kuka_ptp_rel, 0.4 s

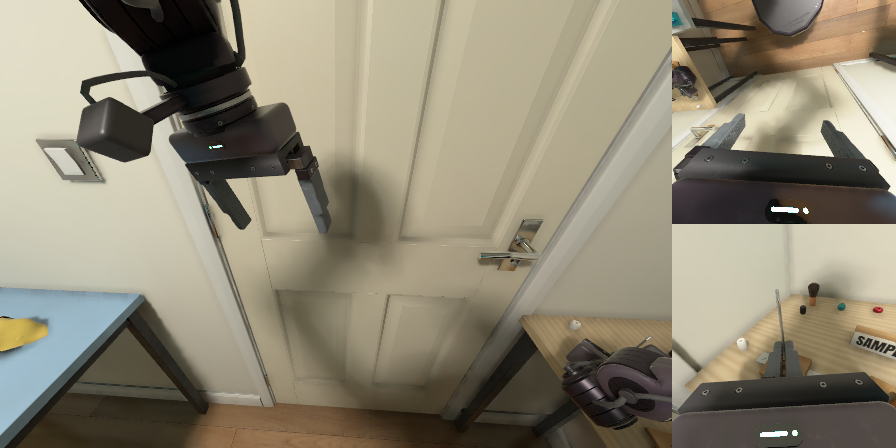R joints 13 112 -62 123 -28 -76 -10, 308 -648 51, 30 -90 -30, -95 -32 0, 4. L joints 161 25 -109 99 -71 61 147, 388 24 406, 13 -25 -96, 44 88 -17, 110. Torso joints 597. Base. Camera 142 -15 550, 84 -11 -53, -13 -99 0

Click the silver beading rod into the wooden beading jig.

R: PTP_REL {A1 0.03, A2 0.10, A3 0.05, A4 -0.03, A5 -0.04, A6 0.15, A7 -0.01}
R: GRIP(18.4)
